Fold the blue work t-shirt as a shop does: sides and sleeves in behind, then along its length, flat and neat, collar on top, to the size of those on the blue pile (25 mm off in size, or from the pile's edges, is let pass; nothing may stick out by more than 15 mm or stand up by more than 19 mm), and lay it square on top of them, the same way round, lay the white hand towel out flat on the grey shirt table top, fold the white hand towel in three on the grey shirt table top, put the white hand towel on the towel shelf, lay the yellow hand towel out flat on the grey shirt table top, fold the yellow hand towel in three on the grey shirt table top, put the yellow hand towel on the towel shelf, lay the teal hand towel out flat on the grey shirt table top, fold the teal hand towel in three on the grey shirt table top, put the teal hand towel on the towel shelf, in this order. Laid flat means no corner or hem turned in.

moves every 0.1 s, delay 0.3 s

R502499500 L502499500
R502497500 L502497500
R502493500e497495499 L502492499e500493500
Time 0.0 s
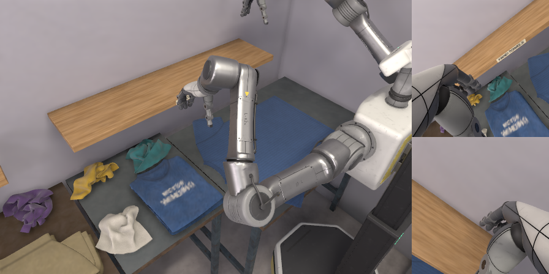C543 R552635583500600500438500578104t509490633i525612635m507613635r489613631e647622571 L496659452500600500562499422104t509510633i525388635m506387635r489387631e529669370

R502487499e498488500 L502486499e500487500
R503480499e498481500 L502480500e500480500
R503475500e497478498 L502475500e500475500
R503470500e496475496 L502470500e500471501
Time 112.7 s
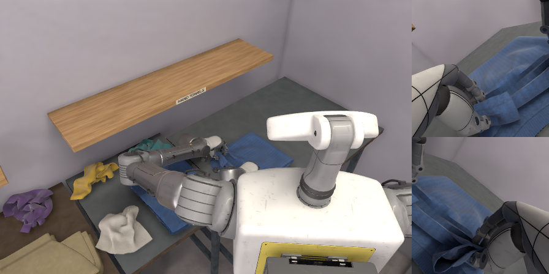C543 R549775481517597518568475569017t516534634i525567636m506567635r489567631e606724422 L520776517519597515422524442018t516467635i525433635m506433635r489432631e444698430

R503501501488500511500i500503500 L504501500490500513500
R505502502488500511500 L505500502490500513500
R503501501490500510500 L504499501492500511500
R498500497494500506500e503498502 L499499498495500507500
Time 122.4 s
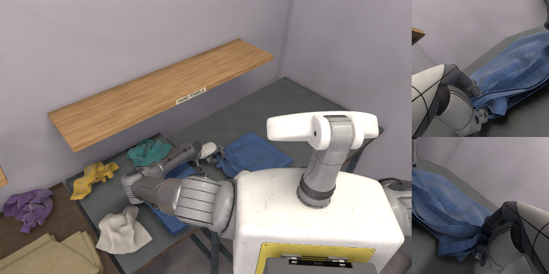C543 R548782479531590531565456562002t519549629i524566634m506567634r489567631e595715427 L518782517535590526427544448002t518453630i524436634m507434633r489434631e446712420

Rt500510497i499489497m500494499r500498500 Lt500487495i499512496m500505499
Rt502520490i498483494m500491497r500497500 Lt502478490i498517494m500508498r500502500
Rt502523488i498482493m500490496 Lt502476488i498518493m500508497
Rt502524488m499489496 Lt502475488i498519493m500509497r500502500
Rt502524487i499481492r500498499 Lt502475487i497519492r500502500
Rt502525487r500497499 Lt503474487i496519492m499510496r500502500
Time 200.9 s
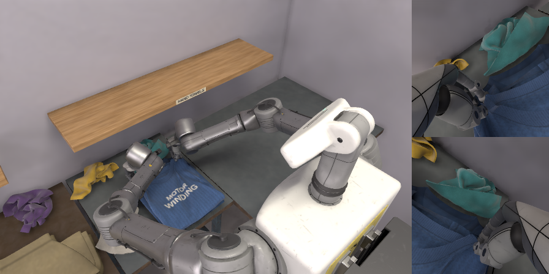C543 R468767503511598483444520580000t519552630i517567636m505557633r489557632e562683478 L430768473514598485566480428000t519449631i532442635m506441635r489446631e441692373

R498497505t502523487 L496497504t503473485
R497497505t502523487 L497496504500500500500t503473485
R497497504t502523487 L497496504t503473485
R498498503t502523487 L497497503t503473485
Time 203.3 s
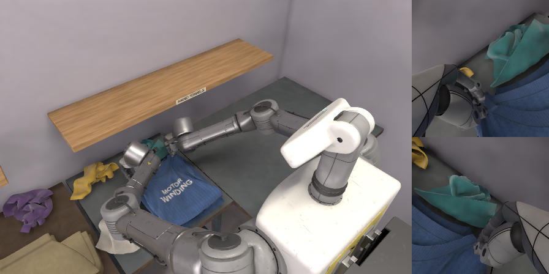C543 R463768510507599490443512581000t519553630i517567636m505557633r489557632e559685476 L424769480509599491567488427000t519449631i532442635m506441635r489446631e445694377

Rt502523487 L500502500501500501500t503473485
R501500499501500501500t502523487 Lt503473485
R501499499t502523487 Lt503473485
Rt502523487 Lt503473485
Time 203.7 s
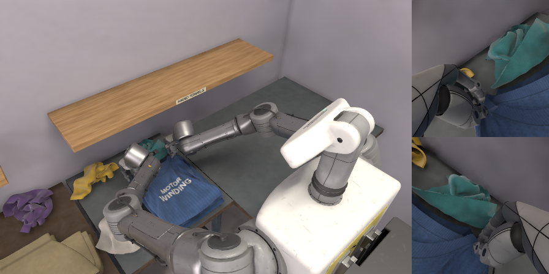C543 R463770511505600492444510582000t519553630i517567636m505557633r489557632e558686475 L423771481507600493567490427000t519449631i532442635m506441635r489446631e446695378

Rt502523487 Lt503473485
Rt502523487 Lt503473485
Rt502523487 Lt503473485
Rt502523487 Lt503473485
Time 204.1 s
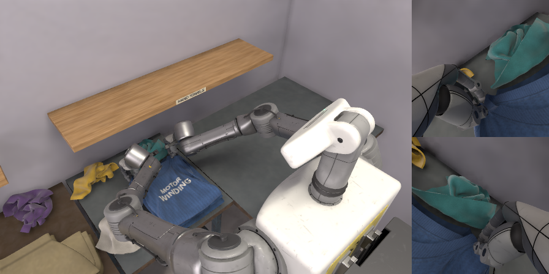C543 R463770511504600492443509582000t519553630i517567636m505557633r489557632e559687475 L423771481506600493567491426000t519449631i532442635m506441635r489446631e446695378

Rt502523487 Lt503473485
Rt502523487 Lt503473485
R501500500501500501500t502520489i504475490m500496498 L500499499501500501500t502476487i490517493m500510496
R500500501502500502500t500507497i505481494m501500500r500503500 L500499500502500502500t500489495i491510496m500504498r499496500
R500500501504500502500t497489503i506493498m501506502r500508500 L499500501503500503500t498506502i494501499m500499500r500492500
R499500501505500503500t497483505i504499499m501509503r500509500 L499499501504500504500t497515503i496494500m500493501r500489500
R500500501505500503500t497483505i503499499m501508502 L499499501504500504500t498512503i497499499m500497500r500495500e501502500
R500500500504500503500t498486502i502506500m501507500r500506500 L499499500504500503500t498511502i498495500m500495500r500495500
R500499500504500504500t499496500i501502500m500502500r500502500 L500499500504500503500t499503500i500499500m500499500r500499500
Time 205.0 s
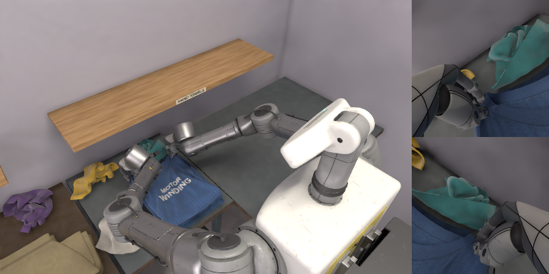C543 R462771512502600496443504582000t518547631i523563635m506560634r489562631e560688475 L423771482503600496567495426000t518453633i526439636m506440635r489440631e446696376

R500499500504500504500t499496499i500505500m500504500r500504500 L500499500504500504500t499504500i501495500m500496500r500495500
R500499501504500503500t500499500i500502500m500501500r500502500 L499499501504500504500t500501500i501498500m500498500r500498500
R500500501504500503500t499496500i500505500m500504500r500505500 L499499501504500504500t499504500i500495500m500495500r500495500
R500500501505500503500t500498500i500503500r500503500 L499499500504500504500t500501500i500498500m500498500r500498500
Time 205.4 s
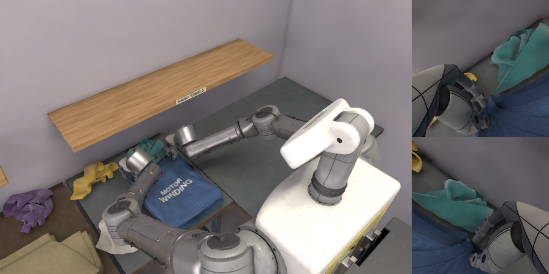C543 R461771513497600502443497582019t516533634i525567635m506568635r489568632e562690475 L422771482498600502567503426013t516465635i524435635m507435635r489435631e445698375

R500499501505500503500t499495500i500506500m500506500r500505500 L499499500505500503500t499505499i500496500m500496500r500496500
R499498502504500503500t500497500i500502500m500502500r500502500 L497499501504500503500t500502499i500499500m500499500r500499500
R498499503t499494500i500504500m500504500r500504500 L496500503t499505499i500496500m500496500r500496500
R497500504t499497500i500502500m500502500r500502500 L496501504t500503500i500498500m500498500r500498500
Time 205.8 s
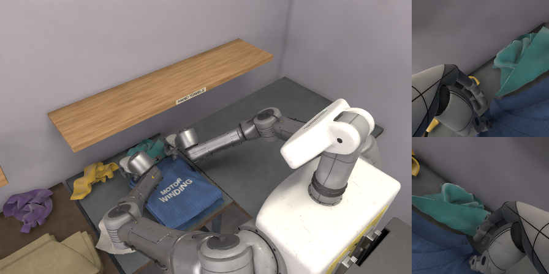C543 R461771514493599509443489582027t515529634i525572635m506572635r489573632e563693475 L421771483493599507567510427021t515468635i525431635m507431635r489430631e445700373

R496500505t499494500i500505500m500505500r500505500 L497501505t499506500i500495500m500495500r500495500
R496500505t499497500i500502500m500503500r500502500 L497500504t499503500i500497500m500497500r500497500
R496500505t499495499i500504500m500504500r500504500e488498494 L497500504t499505500i500494500m500494500r500494500
R496500505 L496500504t500502500i500497500m500497500r500497500
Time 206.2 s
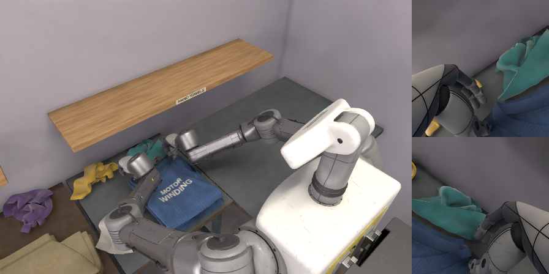C543 R459771516492599511444486581037t514524634i525577635m507577635r489577632e561693474 L419771485491599510567513427031t515474634i525427635m507427635r489426631e447700375

R496500504t500497500i500503500m500502500r500503500 L496500505t499504500i500495500m500495500r500495500
R496501504t500498500m500502500 L496500506t500501500i500497500m500497500r500497500
R496500505 L496500506t500501500i500497500m500497500r500497500
R496498505 L496500504t500498500
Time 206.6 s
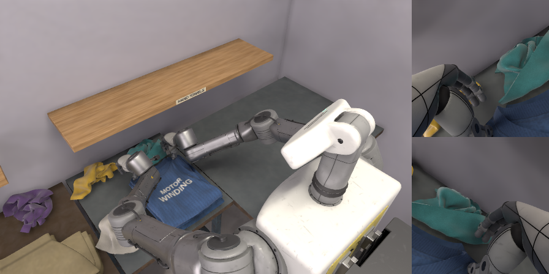C543 R457771518492599511444486581047t513518633i525581635m507581635r489582632e558693472 L417771487491599510567513427044t513481634i525421635m507421635r489421631e449700378

R498496504t500502500 L498497503t501497500
R499492502t500501501i500501500m500501500r500501500 L498493501i500499500m500499500r500499500
R499488501t500502501 L498488501
R500485500500500500500t500501500i500501500r500502500 L499484500500500500500i500499500m500499500r500499500
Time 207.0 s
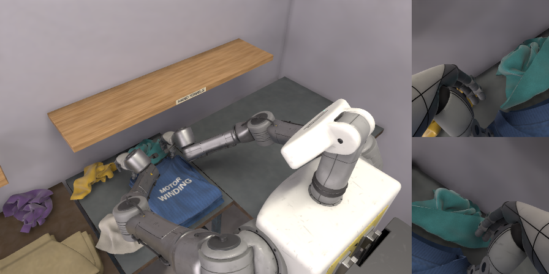C543 R455771520491599511444486581050t513516634i525582635m507583635r489583632e555693470 L416771490491599510567513427051t513485634i525418635m507418635r489417631e451699380

R501484498499500499500 L501483499499500499500i500499500r500499500
R504484496497500498500t500499500i500502500m500501500 L503484496498500498500t500501500i500498500m500498500r500498500e495488502
R507484493496500497500 L506485492496500497500m500499500e492487500
R511484489495500496500m500502500r500501500 L510484487495500496500t500502500m500499500e489487496
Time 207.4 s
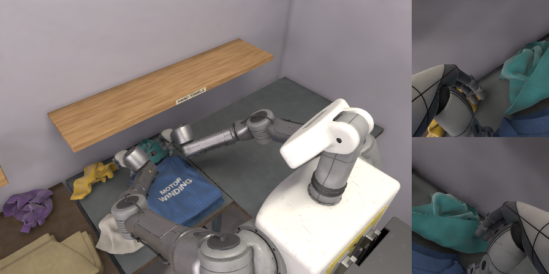C543 R455767521492599511444486581049t513518634i525583635m507584635r489584632e556690472 L415767491491599510567513427049t513482634i525417635m507417636r489416631e449697380

R514483483494500496500t500499500m500501500 L513484482495500495500t500501500m500499500r500499500
R515484481494500496500i500501500m500501500r500501500 L514485481495500495500t500501500i500499500
R514489483495500497500 L512490482496500496500
R510494489497500498500 L509493488497500497500
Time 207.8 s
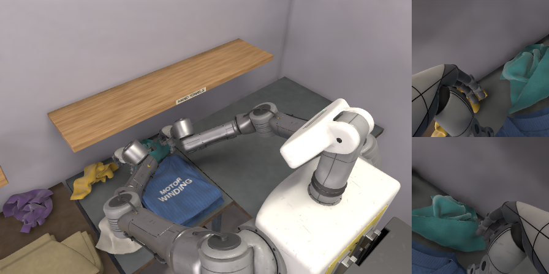C543 R458761518496600505443493582052t513517634i525585635m507585635r489585632e560684477 L417761487495600505567506426052t513483634i525415635m507415636r489415631e443691376

R505497495
R502499498
hold
hold
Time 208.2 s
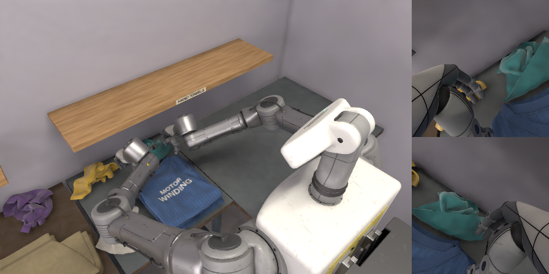C543 R462757512499600500443499582053t513516634i525585635m507586635r489586632e564681480 L422758481500600500568500427053t513484634i525415635m507415636r489414631e439690373

hold
hold
R501498498 L502498498
hold
hold
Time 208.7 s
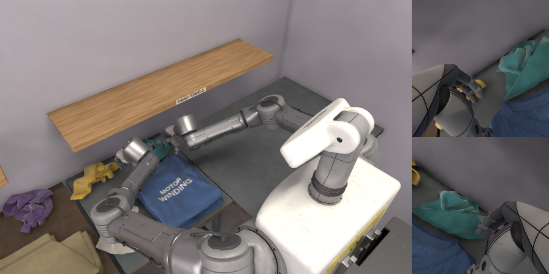C543 R462757512499600499443500582053t513516634i525586635m507586635r489586632e564681480 L422758481501600500568499426053t513484634i525414635m507415636r489414631e439690373

hold
L501498496
L502496491
L502493484
L502491477500499500500
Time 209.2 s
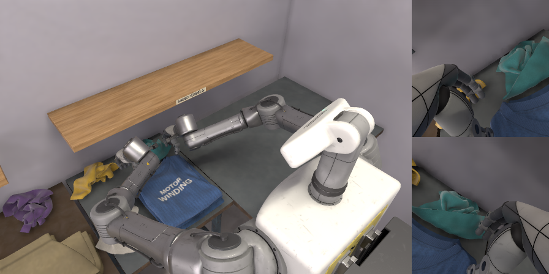C543 R462757512499600499443500582053t513516634i525586635m507586635r489586632e564681480 L422757481501600500568499426053t513484634i525414635m507415636r489414631e439690372

L501488468500498500500
L500486462e481494469
L499485459500499500500e480491466
Re494498498 L501486458499498499500
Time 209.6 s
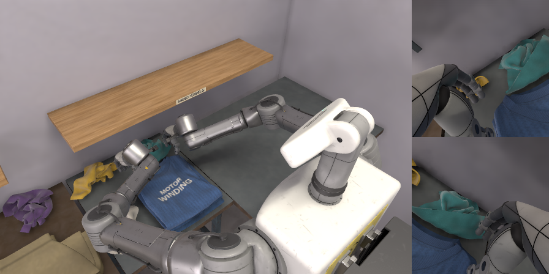C543 R462757512499600499443500582053t513516634i525586635m507586635r489586632e564681480 L423754472500600500569500427053t513484634i525414635m507415636r489414631e433690363

L502488457499498499500
L503489457
L502492457499499500500
L501492457499498500500t500501500i500499500m500499500r500499500
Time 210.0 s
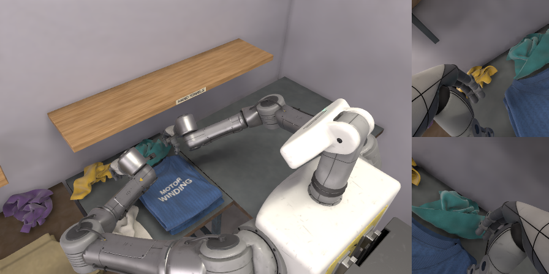C543 R462757512499600499443500582053t513516634i525586635m507586635r489586632e564680480 L422748455500600501570500429053t513484634i525414635m507415636r489414631e425686348

R501499500 L501493457
L501493457499499499500
L501494457499499499500e494488465
L500494457499498499500e495487464
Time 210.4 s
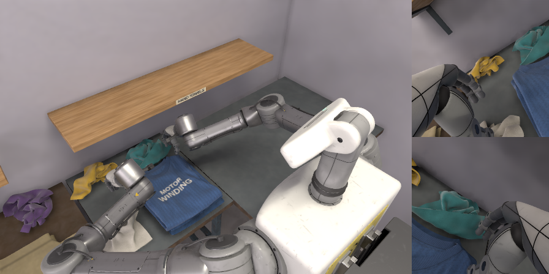C543 R462757512499600499443500582053t513516634i525586635m507586635r489586632e564680480 L423745438499600501572501430054t513484634i525414635m507414636r489413631e421684332

L501496456e497488464
L502496457499498500500e499489464
L503497457e501489464
L503498458e502488465
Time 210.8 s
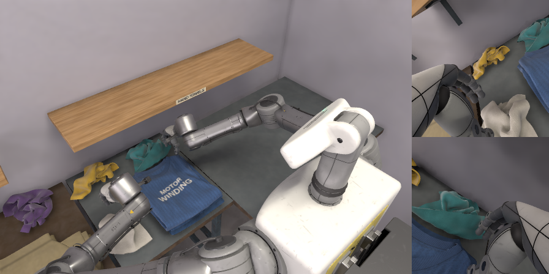C543 R462757512499600499443500582053t513516634i525586635m507586635r489586632e564680480 L422743420500600500573500432055t513485634i525414635m507414636r489413631e419679316

L503498463499499499500e503488470
L502498471e503489477
L501498480500499500500e502491485
L502499487e501495491
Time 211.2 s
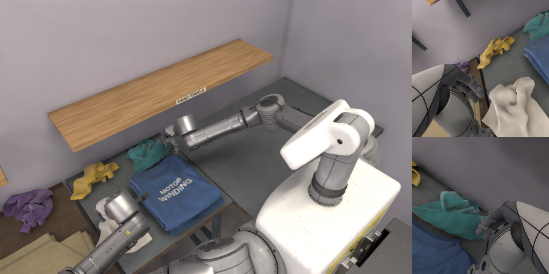C543 R462757512499600500443500582053t513516634i525586635m507586635r489586632e564680480 L423742404500600500574500433055t513485634i525414635m507414636r489413631e420675300

L502498494
hold
hold
hold
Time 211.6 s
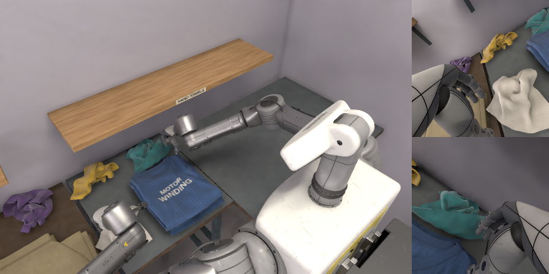C543 R462757512499600500443500582053t513516634i525586635m507586635r489586632e564681480 L423742398500600500575500434055t513485634i525414635m507414636r489413631e421672295

hold
hold
L502500500
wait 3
R506499495 L505499501
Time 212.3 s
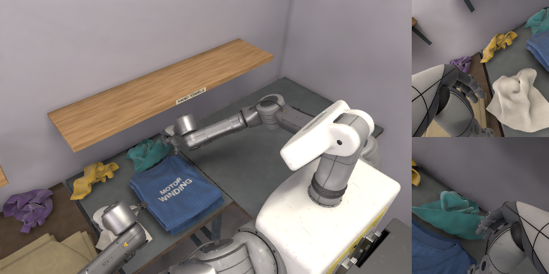C543 R462757512499600499443500582053t513516634i525586635m507586635r489586632e564681480 L423742398500600500575500434055t513485634i525414635m507414636r489413631e421672295

R511498489t500501500i500499500m500499500r500499500 L511500503500501500500t500499500i500501500m500501500r500501500
R520497480500499500500t500505500i499498500 L522502506500502500500
R528496472t500502500i500499500r500498500e525497510 L530503508500503500500t500498500i500502500m500502500r500502500
R534496465499498500500t500503500i500499500m500499500e528497510 L536505509500504500500t500497500r500502500
R535497462499498499500t500507499i500495500m500497500r500497500e529498509 L539507509500505500500t501491499i499505499m500503499r500503500
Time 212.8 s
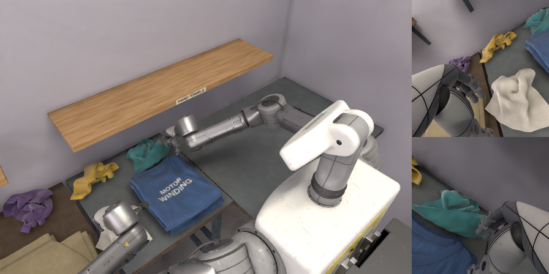C543 R465757509499600500443500582052t513517634i525585635m507585635r489585632e569681482 L426743398501600500574500433054t513484634i525414635m507414636r489414631e421674297

R535498462499497499500t500501500i500497500e527501507 L538509510500505500500t500498500i500503500m500502500
R535499462t500504500i500498500r500497500e526502506 L537511512500504500500t500495500i500503500m500503500r500503500
R535497463499498499500t501510498i499495499m500496499e524501505 L535511513500504500500t500501500i500500501m500501500r500501500
R535499463499498499500t500501500i500498500m500497500r500498500e523503503 L534513512499505500500t500498500i500501500m500501500r500503500
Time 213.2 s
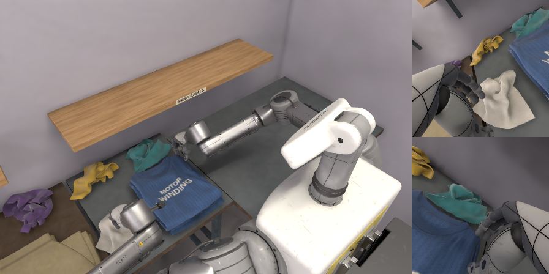C543 R478756495499600500441499581043t514523634i525581635m507583635r489583632e581680486 L440745402500600500570500429045t514478634i525418635m507417635r489416631e422682304

R533500465499498499500t500501500i500499500m500499500e520504502 L530512512500505500500t500491498i500506499m500503499
R531501465499498499500t499494501m500499501e517505501 L527511513500505500500t500499500i500503500m500503500
R531504464500497499500m500499500e515508499 L524513513500504500500t500499500i500502500m500501500r500501500
R530505464500497499500e514510498 L522513513500503500500t499504501i500499500m500501500
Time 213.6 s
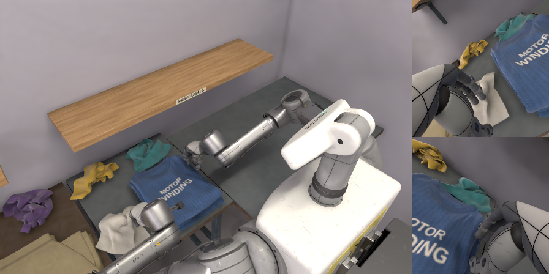C543 R491755480499600500439499579036t515527633i525578635m507579635r489580632e592681488 L454750407500600500565499424042t514477634i525419635m507419635r489419631e424692313

R530510465t500499500e513513497 L521515513500503500500i500499500
R529513466499498499500e512515496 L521516513500503500500
R524513471499498500500e510515495 L517515512t500501500
R520513475500498500500e508514495 L513514510500502500500
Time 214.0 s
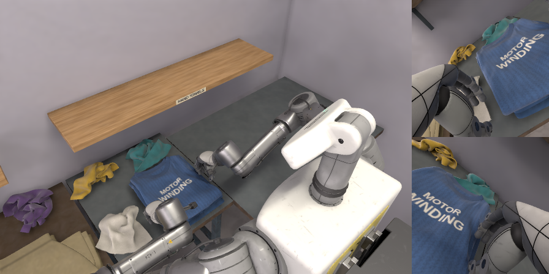C543 R503756465499600500436499577040t514523634i525578635m507578635r489580632e598686487 L464756413501600499561499421038t514476634i525422635m507421635r489421631e427700321

R514509482500498499500e505510496 L507510506
R509507488e503507497 L504507503
R505509494e502507497 L501510500
R502513497e501508497 L501513499
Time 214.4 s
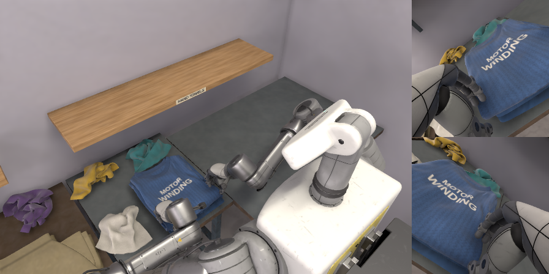C543 R513762454499600500434499575040t514523634i525578635m507578635r489580632e602691485 L470762418500600499559499419039t514477634i525422635m507422635r489421631e430705327

R500515499e500508497 L501515499
R500514499e499507497 L502514499
R501512499e500506497 L502511500
R501509500e501505498 L501509500
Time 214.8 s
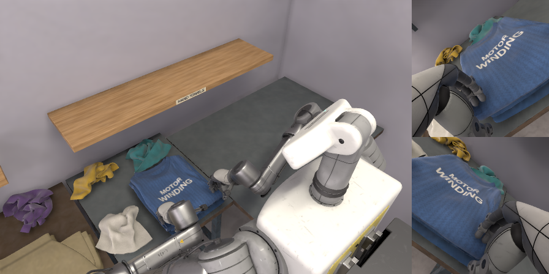C543 R514766452500600500434500575040t514523634i525578635m507578635r489580632e602695483 L470767418500600499559499419039t514477634i525422635m507422635r489421631e432708326

R501507500e501503499 L500507499
R501505500 L500506498m500499501
R501503500m500501501
Ri500501501m500502501
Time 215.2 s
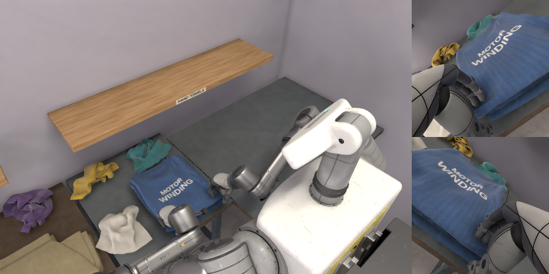C543 R514771452500600500434500575039t514523634i525578635m507578635r489580632e602697482 L471771418500600500559499419039t514477634i525422635m507422635r489421631e433709326

R501499500 L500501498
R501496500 L499498498
R501490500m500502501 L500492498i500500501
R501484499 L500486498i500500501
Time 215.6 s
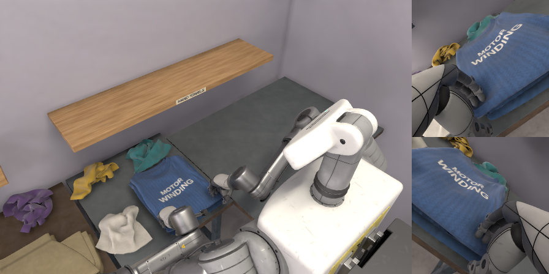C543 R514772452500600500433500575039t514523634i525578635m507578635r489580632e603697482 L471772418500600500559500419039t514477634i525422635m507422635r489421631e433710326

R500479499 L500479498
R500477499m500499500e498486506 L501476499500501500500
R501476499e498484507 L502475499i500500499
R501476499e498485506 L501476500
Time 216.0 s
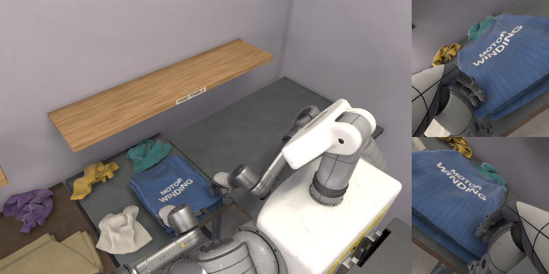C543 R515767452500600500434500575040t514523634i525579636m507580636r489580632e603694484 L470768418500600500559499419040t514477634i525421636m507421636r489421631e432708326

R501484500500500500500e499491504 L501485500
L501494499
L501499499
R500499499
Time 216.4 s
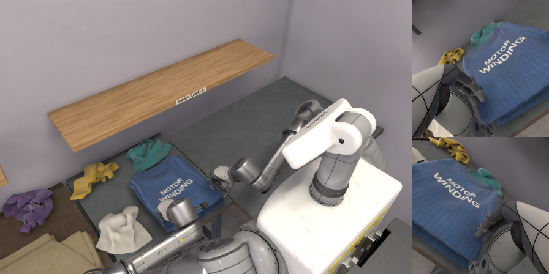C543 R515758452500600500434500575040t514523634i525579636m507579636r489580632e603689486 L470758418500600500558500418040t514477634i525421635m507421636r489421631e430704327

hold
hold
R500500500
L500500499
hold
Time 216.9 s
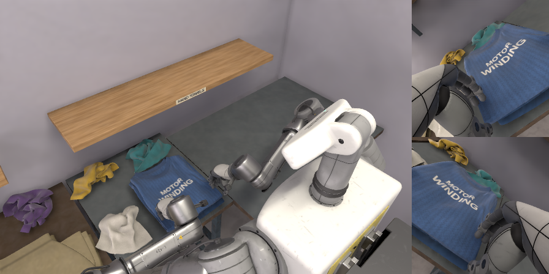C543 R514757452500600499434500575040t514523634i525579636m507579636r489580632e602689486 L471758418500600500558499418040t514477634i525421635m507421636r489421631e430704327

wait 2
R495499502t500499500m500501499 L497499504t500501500i500499500r500499500
R488498505i500501499r500501500 L493499511t500502500i500498500m500498499r500498500
R477498510t500497500i500503500m500503500r500503500 L488499520t499503500i500497500m500497500r500497500e497492514
R470500514t500499500i500502500m500502500r500501500 L483499526t500502500i500499500m500498500r500498500e497491517
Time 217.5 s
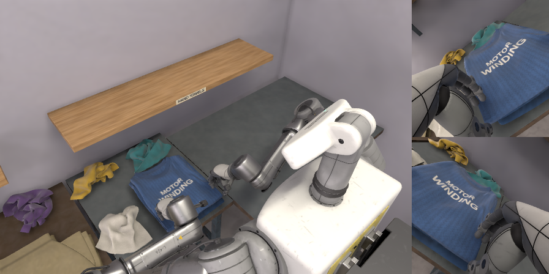C543 R514758453500600499434500575040t514523634i525579636m507579636r489580632e602689486 L470758418500600500558499418040t514477634i525421635m507421636r489421631e429704327

R468500515t499496500i500504500m500504500r500504500 L480500528t499504500i500496500m500496500r500496500e497492517
R470500514t500498500i500501500m500501500r500501500 L480502526t500502500i500499500m500499500r500499500e499494515
R475501514t499496500i500504500m500504500r500504500 L483502524t499504500i500496500m500496500r500496500e500496514
R480502514t500499500i500501500m500501500r500501500 L485502521t500502500i500499500m500499500r500499500e501497513
